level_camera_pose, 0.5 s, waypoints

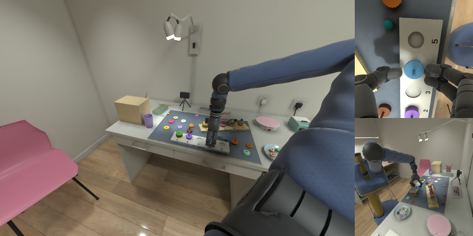R 204 499 553, 0 100 0, -32 0 -95, 47, tips 0 -36 159, 15 34 160, -15 34 160. Base. Head -37 31. Camera 534, 0 52 86, 100 0 0
R551625388500600500468500405047t500500500i500500500m500500500 B500500500 E500500

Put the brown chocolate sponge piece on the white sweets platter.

R545616395500600500441500419045t500501500 E501501
